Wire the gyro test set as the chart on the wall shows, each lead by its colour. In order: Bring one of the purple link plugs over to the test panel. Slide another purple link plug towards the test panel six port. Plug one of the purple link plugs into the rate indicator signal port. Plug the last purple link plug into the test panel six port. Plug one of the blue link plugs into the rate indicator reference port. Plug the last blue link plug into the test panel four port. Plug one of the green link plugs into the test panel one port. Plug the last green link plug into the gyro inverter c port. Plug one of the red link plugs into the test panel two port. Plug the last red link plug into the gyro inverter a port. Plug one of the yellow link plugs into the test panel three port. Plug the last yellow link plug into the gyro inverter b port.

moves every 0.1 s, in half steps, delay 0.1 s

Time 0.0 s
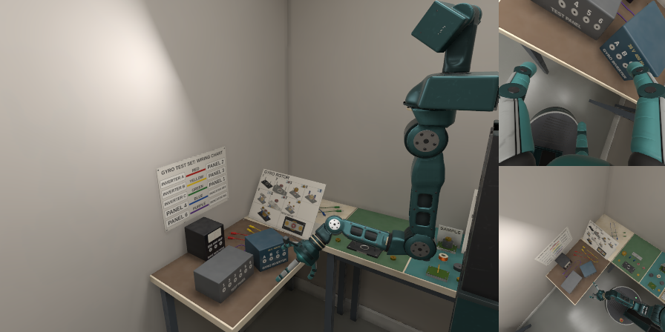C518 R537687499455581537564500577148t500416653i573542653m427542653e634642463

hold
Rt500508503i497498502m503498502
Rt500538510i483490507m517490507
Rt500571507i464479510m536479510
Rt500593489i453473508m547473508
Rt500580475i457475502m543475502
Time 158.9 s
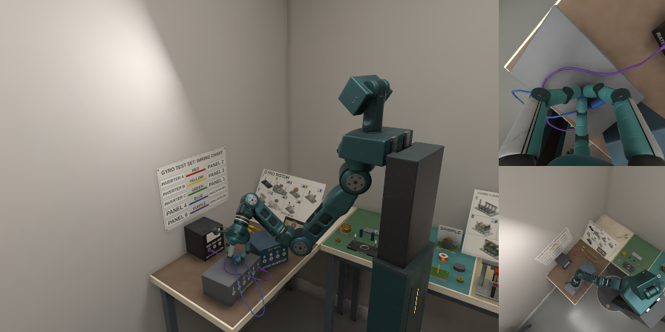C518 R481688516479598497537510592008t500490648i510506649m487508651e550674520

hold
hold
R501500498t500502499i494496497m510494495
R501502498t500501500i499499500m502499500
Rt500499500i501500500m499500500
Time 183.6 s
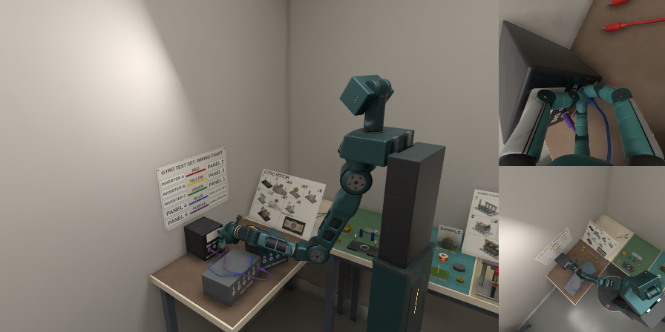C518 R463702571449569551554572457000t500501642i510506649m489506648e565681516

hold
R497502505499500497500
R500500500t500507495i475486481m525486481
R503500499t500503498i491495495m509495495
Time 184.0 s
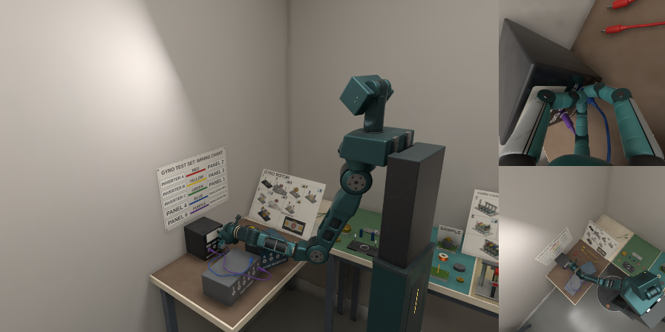C518 R463702571449569551555572458000t500501642i510506649m489506649e565681516

Rt500499500i501500500m501500500
R504500497m499500500
R507498495i499500500m501500500
R512494491i499500499m501500499
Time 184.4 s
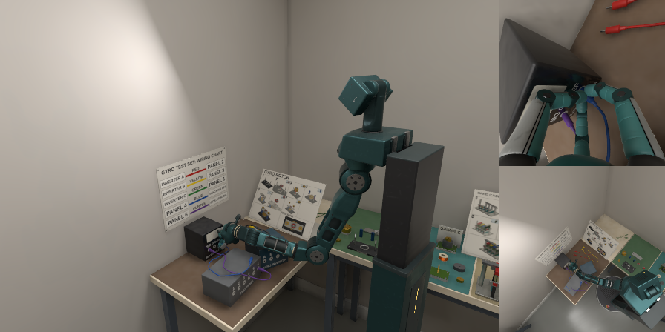C518 R463701571450569551555572457002t500500642i512507649m488507650e566682516

R513488489t500498500i501500499m499500499
R510478490t500497500i502501499m498501499
R504472493t500490504i503502501m496502501
R499480497t500486508i505503503m495503503
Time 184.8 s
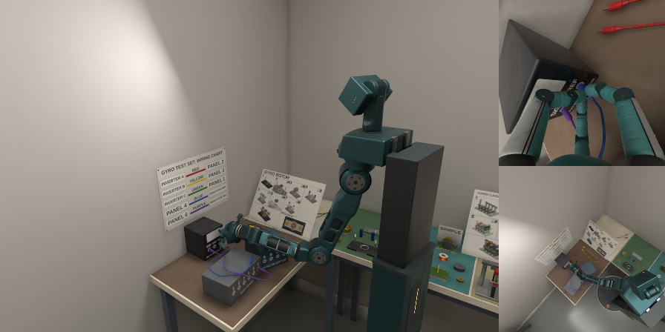C518 R466698569450570551555572457005t500497642i513507648m487508649e567682515

Rt500485508i505503503m495503503
Rt500489505i504502502
Rt500493502i503502501
R503496499t500495502m498501501
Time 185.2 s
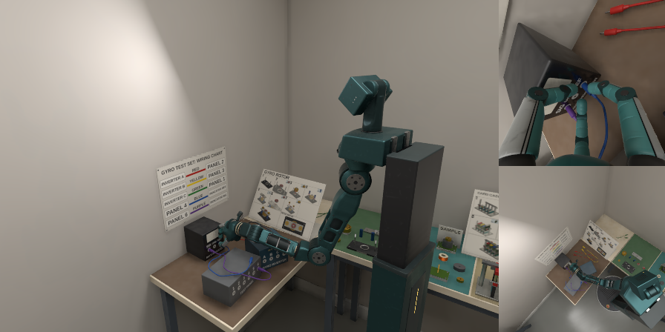C518 R465696569450570551556571457024t500481651i518510651m482511652e567682515

R504480497i502501501
R507464492t500498501
R512450482
R523444467
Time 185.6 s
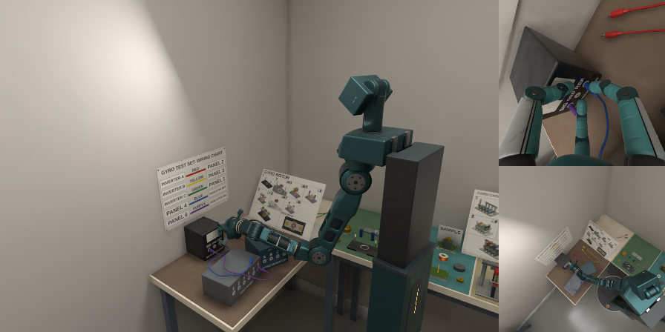C518 R466691567450569551555572458029t500477653i520511652m480511652e567682515

R534450446499508502500
R544460428499516502500
R549474415499524502500
R548484412501530503500
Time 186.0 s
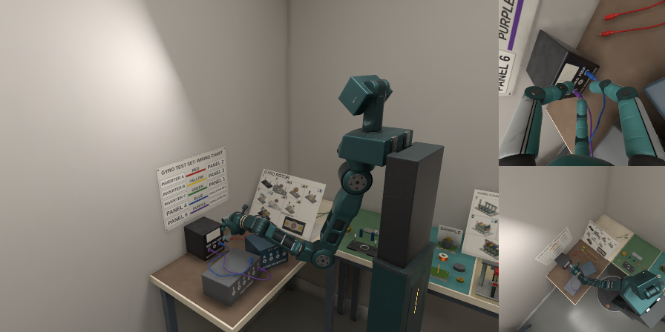C518 R474681555453569555551572453029t500477653i520512652m480511652e570683509

R549488411500534504500
R549490411498536504500
R549490411498538504500
R547490410498538504500
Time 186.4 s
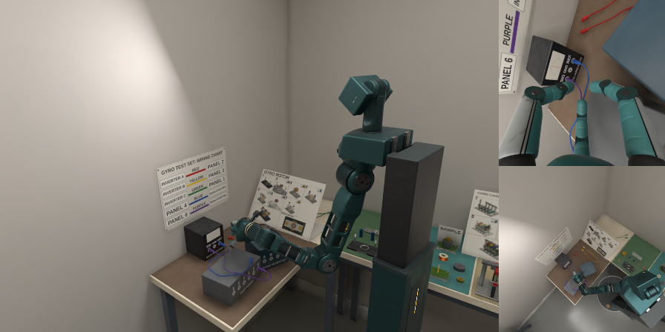C518 R485679536465568564536573442029t500477653i520512652m480511652e568683501

R546490411498534504500
R546492416499530502500
R541500425499524502500
R534510439499518502500
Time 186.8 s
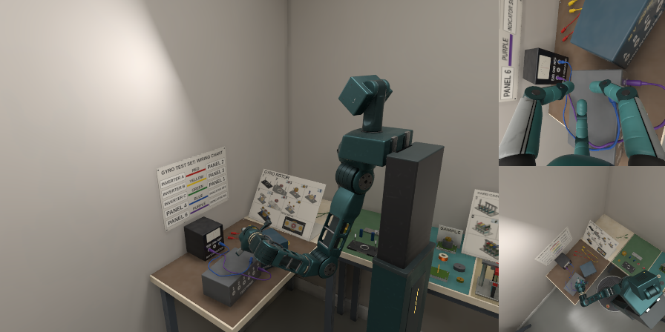C518 R496677518478568570520573435029t500477653i520512652m480511652e564680492

R521522461498510499500
R511528481
R504520493
hold
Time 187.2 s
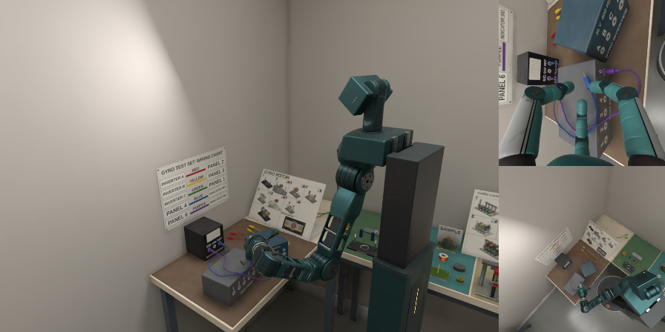C518 R500681511482568571516573434029t500477653i520512652m480511652e565680490

hold
hold
hold
R498506512
R494512527500502500500
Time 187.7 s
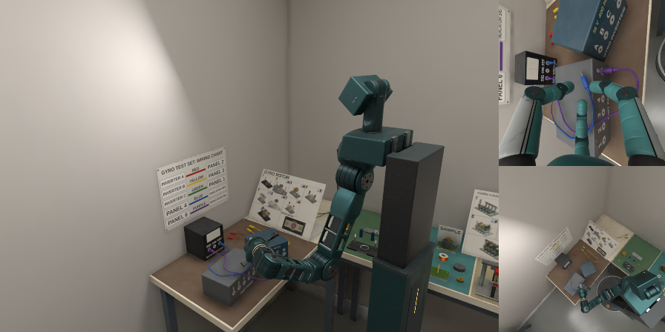C518 R500682512483568571516573434029t500477653i520512652m480511652e565680491

R493514533
R494514528500502500500
R496516520
R498516512
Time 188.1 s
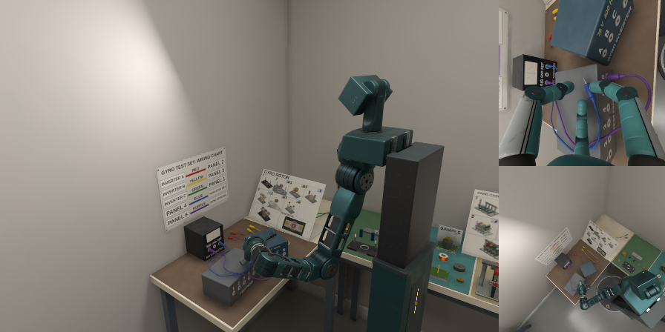C518 R498685518484568571515573433029t500477653i520512652m480511652e566681493

R499514506
R501512503t500501500i499500500m501500500
R500508500
R500506500t500502500i498499500m502499500
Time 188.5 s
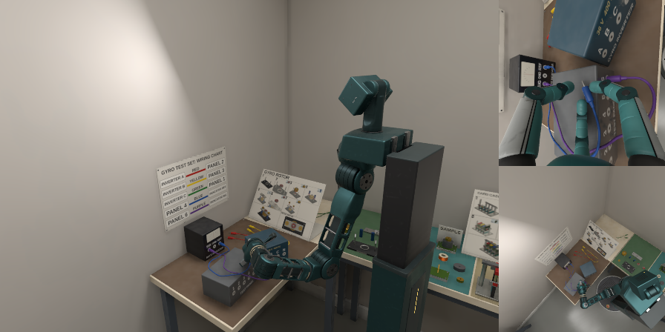C518 R498688519484568571515573433028t500478653i519511652m481511652e567681494

R500508500t500505498i494497498m506497498
R500510500t500511496i487492494m513492494
R500510500t500520490i476486485m524486485
R500508500t500527483i468482474m532482474
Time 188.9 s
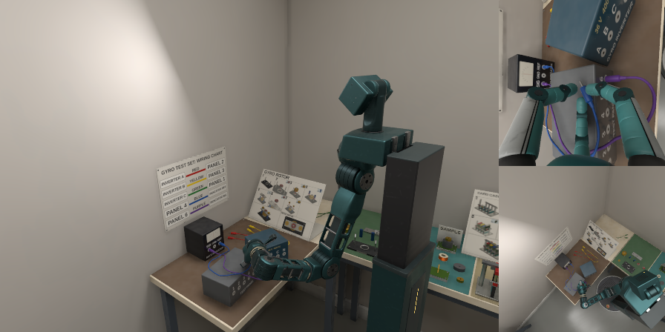C518 R498689518484568571515573433005t500494646i511507649m488507649e567681494

Rt500522485i468482472m532482472
R500504500t500508495i472484477m528484477
Rt500504498
Rt500506497i469482473m530483474
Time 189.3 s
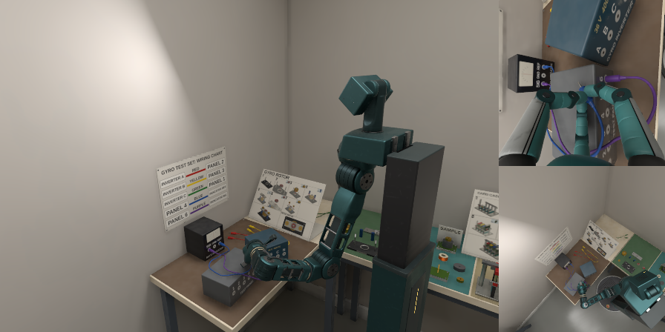C518 R498689518483568571515573434000t500500641i511506649m489506649e567681494

Rt500507496i468482472m531482473
Ri468482471m531482472
hold
Ri468482471m531483472
R500504500i468482471m531483472
R500498500i468482471m531483472
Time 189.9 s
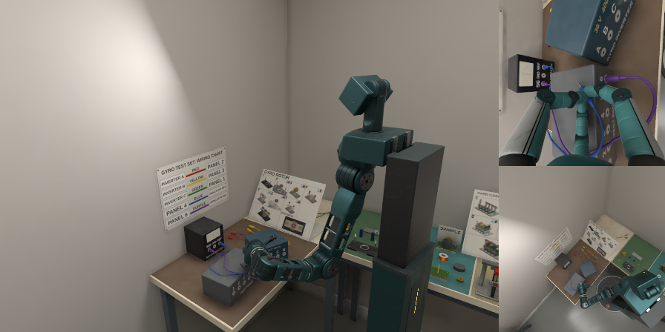C518 R498689518483568571515573433000t500501642i511506649m490506649e567681494

R500490500i468482471m532483472
R500480500t500508495i466481469m533482471
R500472500t500510493i467481471m532481472
R500466500
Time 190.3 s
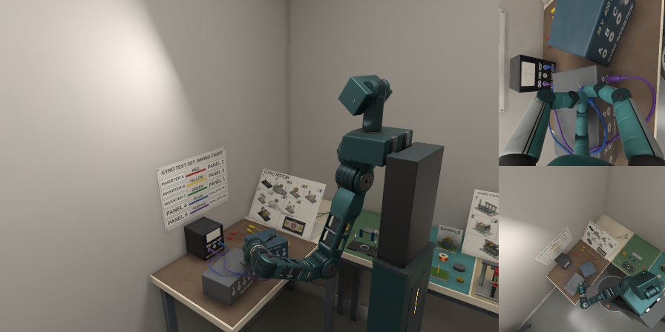C518 R498685518484568571515573433000t500501642i510506649m490506649e566681494

R500466500
R500478500m533481470
hold
hold
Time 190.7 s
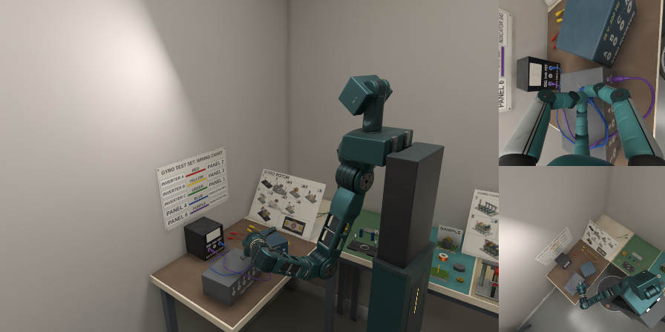C518 R498681518484568571515573433000t500501642i510506649m490506649e565680493

hold
hold
R508504486500486500500
R515508469500472500500
R520508463500458500500
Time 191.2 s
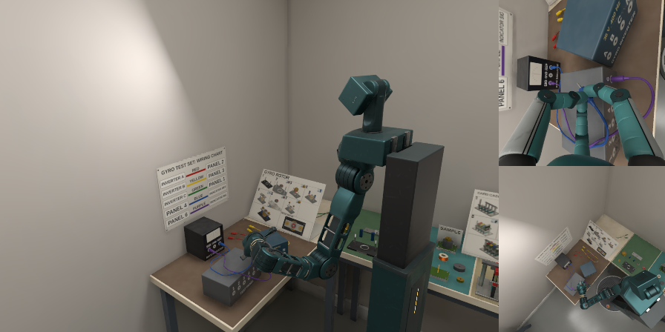C518 R499681515477568569522573435000t500501642i510506650m490506649e569682494

R520508463500450500500
R520510468498446499500
R517514468498446499500
R515518469498446499500
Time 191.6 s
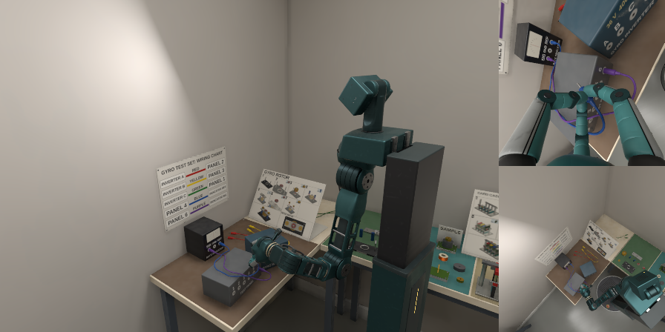C518 R502683508456569557542572445000t500501642i510506650m490506649e585686501

R514526471498448499500
R509540480498456499500
R503554490500468500500
R496556498500484500500
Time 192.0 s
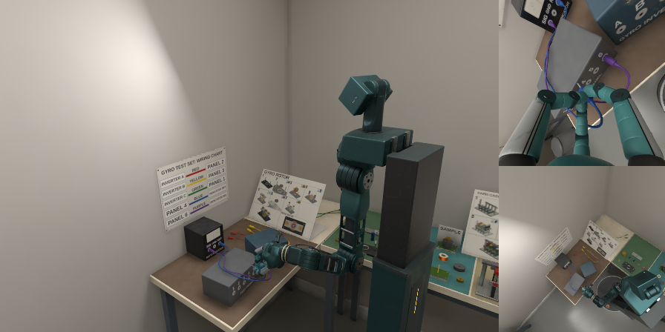C518 R504692502439570538560572464000t500501642i510506650m490506649e599687512

R495550502
R496540503t500511492
R496530503
R499516502
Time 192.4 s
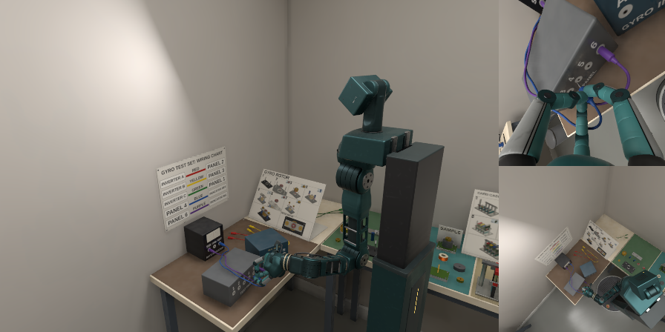C518 R503700503438570536560572465000t500501642i510506650m490506649e602687514

hold
Ri467481469
R500500500
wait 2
R495500504497496496500
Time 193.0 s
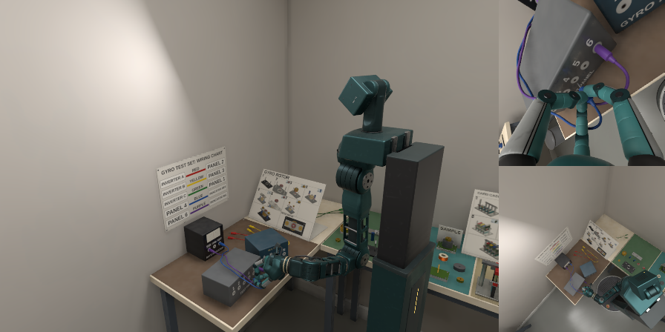C518 R503701503438570536560572465000t500501642i510506650m490506649e602687514

R490500506495492493500
R490498506
R493498505
R494500503
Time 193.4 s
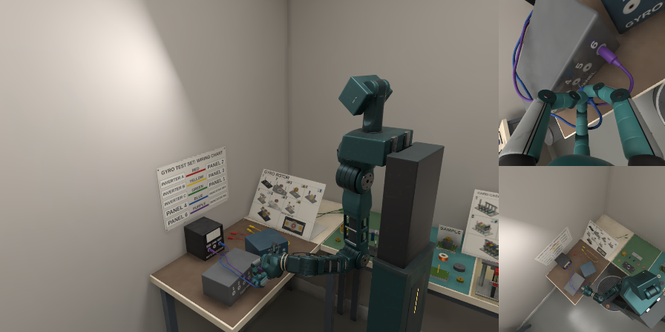C518 R501701504439572532564569466000t500501642i510506650m490506649e602687513

R494500503
R493500505
R493500505
R494500503
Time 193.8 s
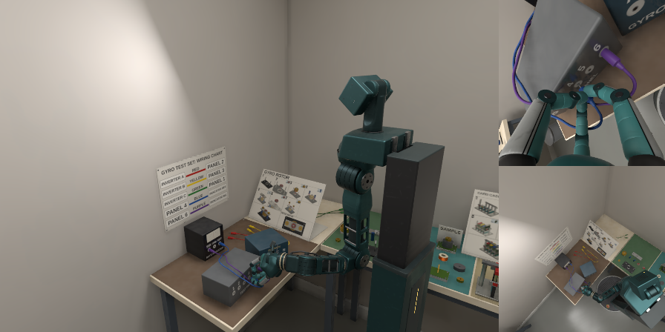C518 R500701505439572532564569466000t500502642i510506650m490506649e602687512

hold
hold
R493500505
R489500508500500500500
R486500508504500497500
